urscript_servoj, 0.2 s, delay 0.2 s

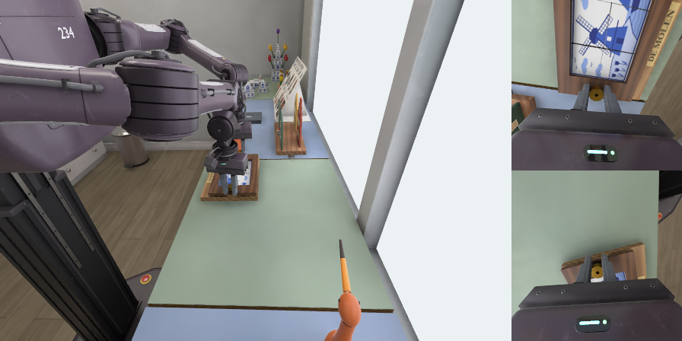R joints 80 -15 -104 73 -77 -6 98, 370 143 43, 0 -2 -100, -98 18 0, 18. L joints 82 78 -106 112 -69 -11 -143, 370 368 44, 0 1 -100, -100 -8 0, 26. Torso joints 711. Base. Camera 494 -423 482, -6 84 -54, 100 5 -4
servoj([1.4013, -0.2551, -1.8192, 1.2695, -1.3416, -0.0974, 1.7128]) # right
rq_move(213) # right
servoj([1.4263, 1.3595, -1.8414, 1.9544, -1.2056, -0.1937, -2.4908]) # left
rq_move(194) # left
set_torso([0.711])
set_base([0.000, 0.000, 0.0000])

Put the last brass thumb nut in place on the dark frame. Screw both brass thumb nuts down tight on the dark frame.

servoj([1.4129, -0.2617, -1.8241, 1.2749, -1.3232, -0.0906, 1.9494]) # right
rq_move(216) # right
servoj([1.4304, 1.3568, -1.8383, 1.9618, -1.2058, -0.1778, -2.5129]) # left
rq_move(217) # left
set_torso([0.709])
set_base([0.000, 0.000, -0.0002])
